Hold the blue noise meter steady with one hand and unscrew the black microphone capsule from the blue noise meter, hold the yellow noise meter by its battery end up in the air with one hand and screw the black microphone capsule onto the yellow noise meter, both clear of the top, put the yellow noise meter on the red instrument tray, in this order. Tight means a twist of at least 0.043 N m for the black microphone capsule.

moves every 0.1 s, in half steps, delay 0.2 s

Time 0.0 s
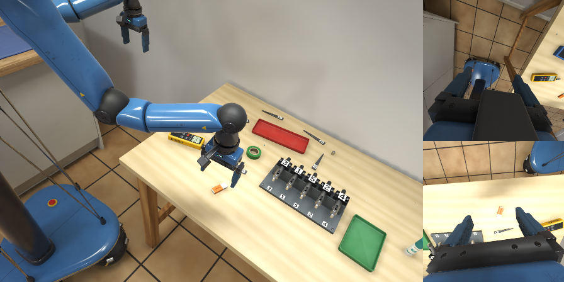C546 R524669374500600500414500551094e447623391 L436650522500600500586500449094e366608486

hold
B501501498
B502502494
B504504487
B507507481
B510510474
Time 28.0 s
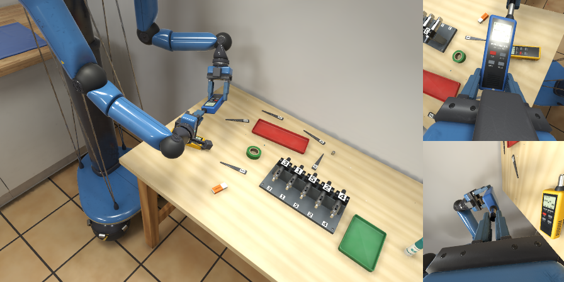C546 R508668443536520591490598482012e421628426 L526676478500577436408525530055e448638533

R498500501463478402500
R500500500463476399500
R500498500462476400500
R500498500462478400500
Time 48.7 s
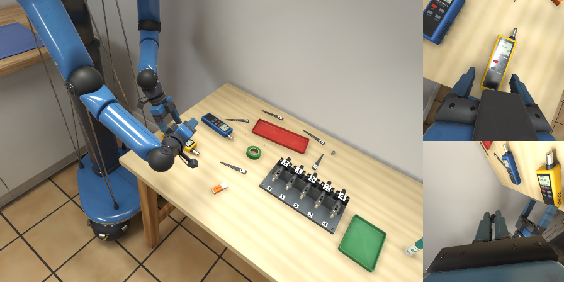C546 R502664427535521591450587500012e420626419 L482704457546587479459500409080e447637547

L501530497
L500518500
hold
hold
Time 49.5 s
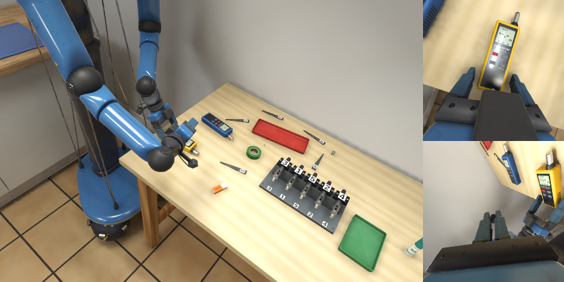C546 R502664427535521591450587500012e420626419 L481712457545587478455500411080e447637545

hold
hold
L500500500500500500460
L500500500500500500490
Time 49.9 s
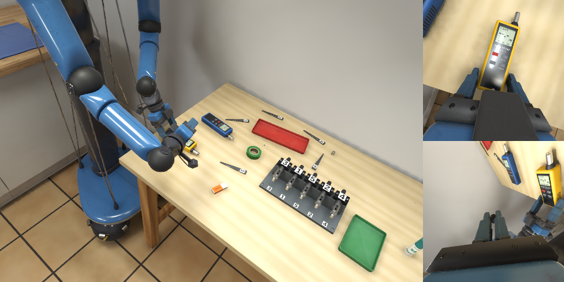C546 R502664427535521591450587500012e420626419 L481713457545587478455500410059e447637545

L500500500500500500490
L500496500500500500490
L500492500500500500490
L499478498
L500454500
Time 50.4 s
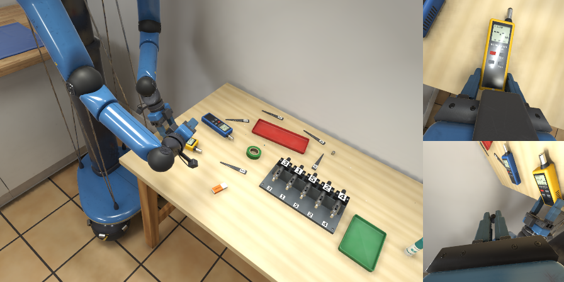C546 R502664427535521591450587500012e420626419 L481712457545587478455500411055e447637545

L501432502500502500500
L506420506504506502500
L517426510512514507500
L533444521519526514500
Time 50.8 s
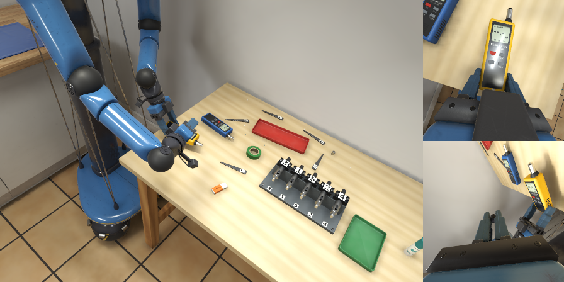C546 R502664427535521591450587500012e420626419 L481701457543587478454500411055e447637548

L547462526521540520500
L555474531517550522500
L557478531510556522500
L560476532501560519500
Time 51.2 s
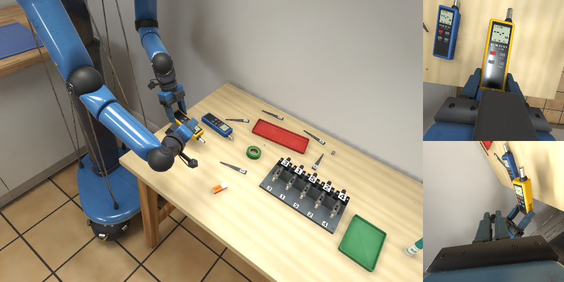C546 R502664427535521591450587500012e420626419 L489690462527595481434504425055e443637547

L560476532490562514500
L561474529480564506500
L561474526473562499500
L560476525466558489500
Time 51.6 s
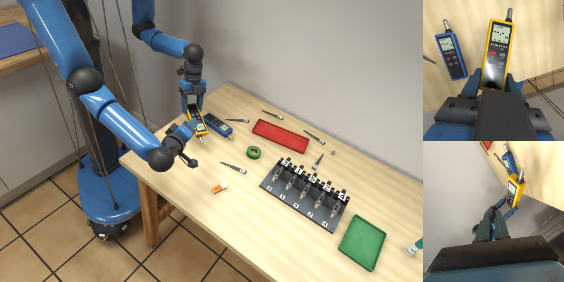C546 R502664427535521591450587500012e420626419 L502685468503596472408492463055e442637540

L559476523463554481500
L558476521460550474500
R499500503 L554476519462542468500
R504502509499500498500 L548478518466536465500
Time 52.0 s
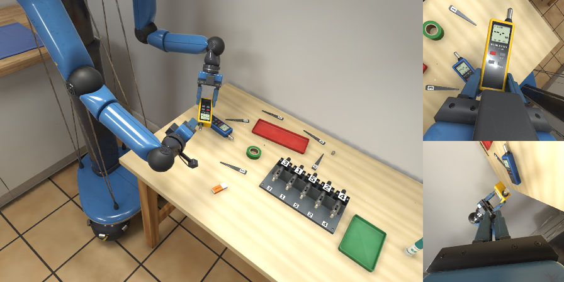C546 R502664427535521591450587500012e420626419 L515680473493586449400497507055e445638534

R506504520 L536484514475526471500
R511506531 L523490509485516481500
R514506534 L509494503492508491500
R510504529
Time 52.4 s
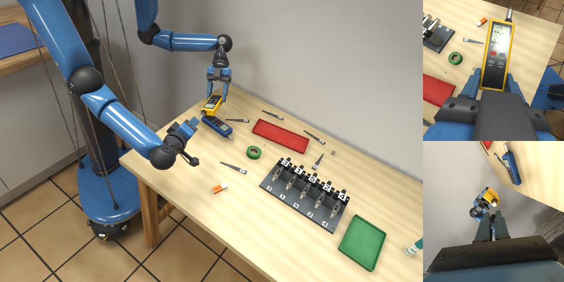C546 R503665430535521591451587499012e420627420 L525676477496573432407522529055e448638533

R506504520
R502502511
R502500506
L500498500497500499500
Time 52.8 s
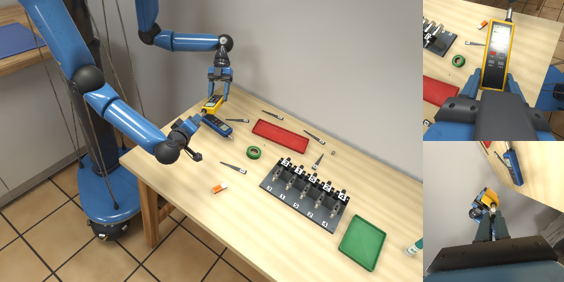C546 R506666436536521591451587499012e421627423 L525676477497572430408525530055e449638533

hold
hold
R502500506
R503502512499500498500
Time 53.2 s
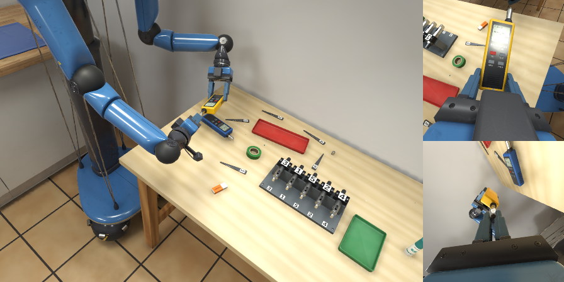C546 R506666436536521591451587499012e421627423 L525676477497571430408526530055e449638533

R506504520
R507504522
R505504518
R503502512
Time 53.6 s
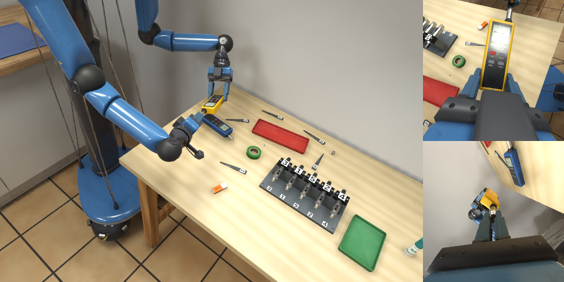C546 R507667439536521591451587499012e421628424 L525676477497571430408526530055e449638533

R504502509
R503502508
R502500506
R501500504502502506500
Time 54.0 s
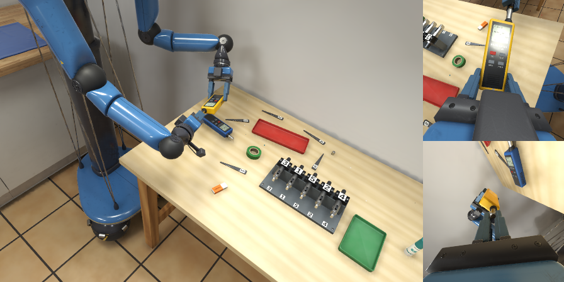C546 R508667442536521591451587499012e421628425 L525676477497571430408526530055e449638533

R501500504516510542500
R499500503531520581500
R498498501537524598500
R498498501538524600500
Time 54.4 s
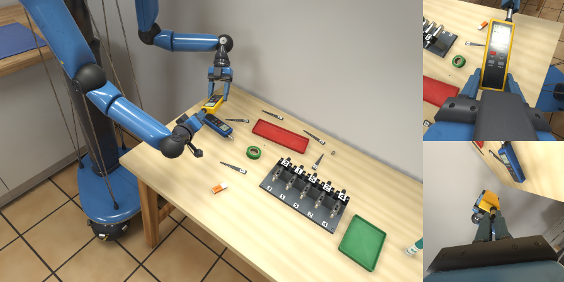C546 R508668443536521591433574509012e421628426 L525676477497571430408526530055e449638533

R500498500540522598500
R500500500540522598500
R500500500540524601500
R500500500540524601500
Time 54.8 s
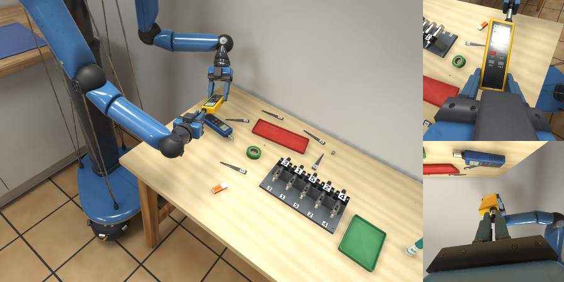C546 R508667443536521591407513534012e421628426 L525676477497571430408526530055e449638533

R500498500538522600500 L498498501500500500500
R500498500538522600500
R500500500538524600500
R500500500538524600500
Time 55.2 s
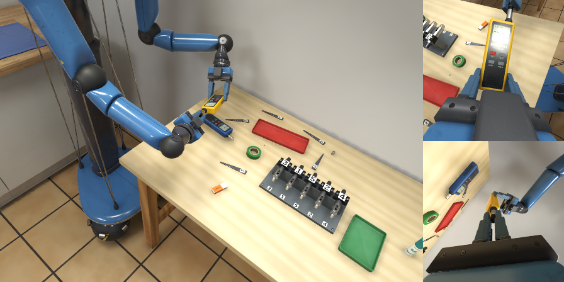C546 R508667443536521591441429540012e421628426 L526676477497571430408525529055e449638533

R500498500538524600500
R500498500540524601500
R500500500540524601500
R500500500538524600500
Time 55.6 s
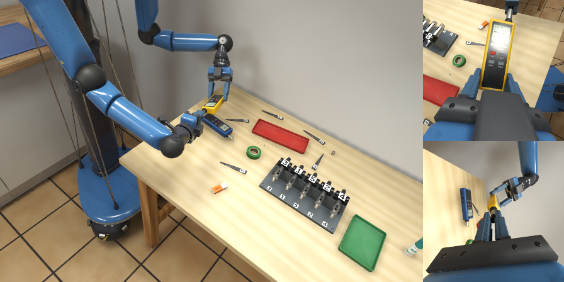C546 R508667443536521591514403517012e421628426 L526676477497571430408525529055e449638533

R499500498538524600500
R499500498538524600500
R500500500540524601500
R500500500540524601500
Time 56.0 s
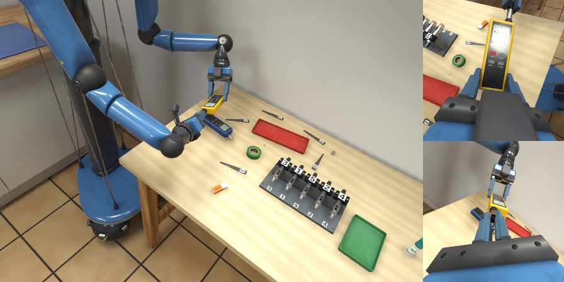C546 R508668443536521591578440483012e421628426 L525676477497572430408525530055e449638533

R500500500538524600500
R499500498538524600500
R497500499540524601500
R498500501540524601500
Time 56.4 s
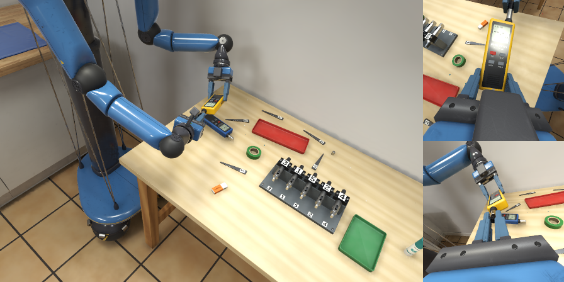C546 R508668443536521591590517460012e421628426 L525676477497572431408526530055e449638533

R500498500538522600500
R500498500538522600500
R500500500538524600500
R497500499537522593500
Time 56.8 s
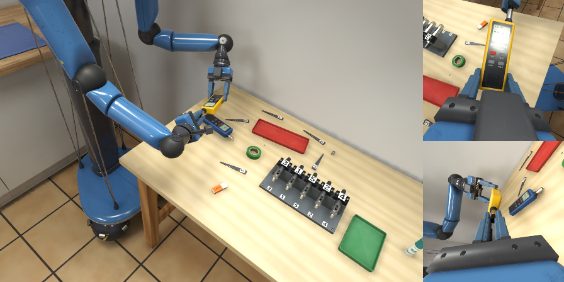C546 R509667443536521591543583464012e421628426 L525676477497572430408526530055e449638533

R497498495523514559500
R496498493
R494498492
hold
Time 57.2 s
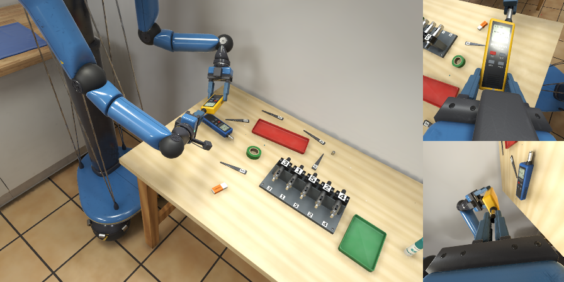C546 R508667443536521591488598482012e421628426 L525676477496571430408525531055e449638533

R497498492
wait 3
R498498497500500500510
R498498497499500498508
R499498498497498495500
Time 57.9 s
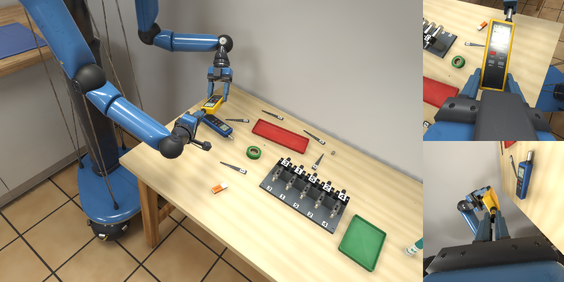C546 R508667442536521591488598482012e421628426 L525676476496571430408525531055e449638533

R499498498494496487500
R499498498482488452500
R500500500468480418500
R500500500463478402500
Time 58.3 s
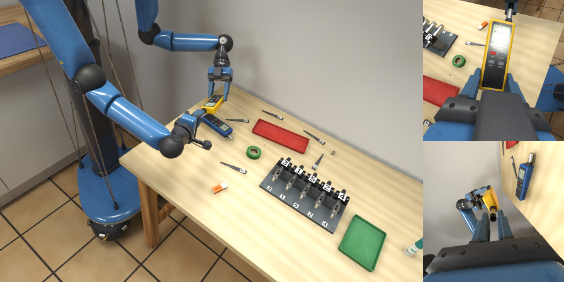C546 R508667442536521591497598478020e421628426 L526676477497571430408526530055e449638533

R500498500462478400500
R498498501462476400500
R498500501462476400500
R500500500462476400500
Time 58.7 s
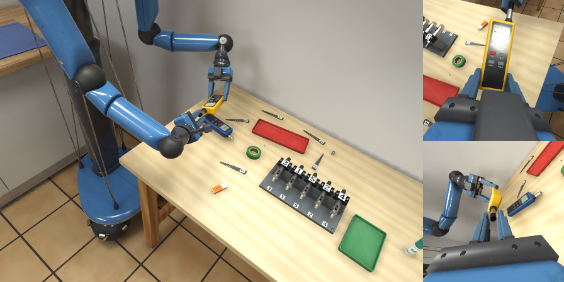C546 R508667442536521591565564459020e421628426 L525676477497571430408525530055e449638533

R500500500460476399500
R500498500460478399500
R498500501462478400500
R498500501462476400500
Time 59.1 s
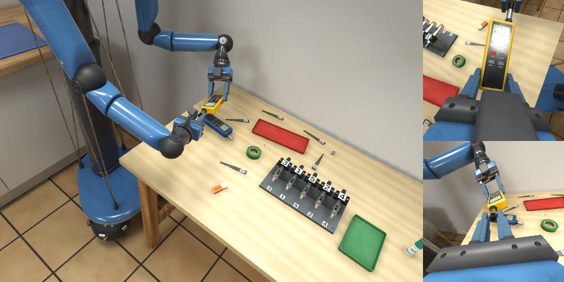C546 R508667442536521591593489466020e421628425 L525676477497571430408525530055e449638533

R500498500462476400500
R500498500462476400500
R500500500462476400500
R500500500462476400500
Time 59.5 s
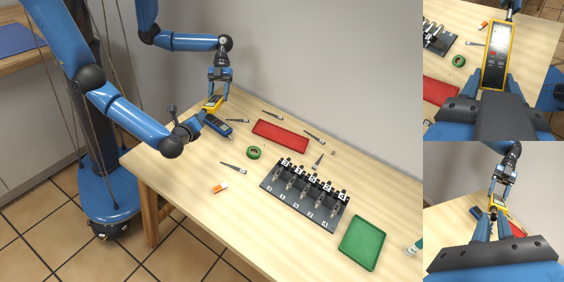C546 R508667442536521591560421494020e421628426 L525676477497571430408525530055e449638533

R500500500462478400500
R498500501462478400500
R498498501462476400500
R500498500462476400500
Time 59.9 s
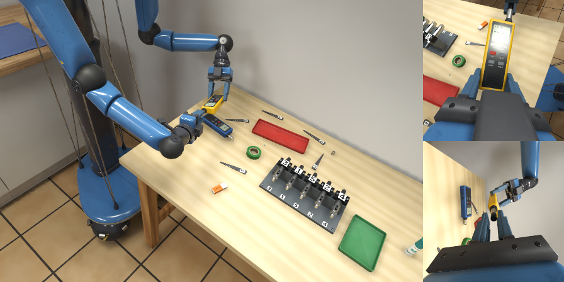C546 R508667442536521591488404527020e421628425 L525676477497571430408525530055e449638533

R500500500462478400500
R498500501462478400500
R497500499460478402500
R499500498460476399500
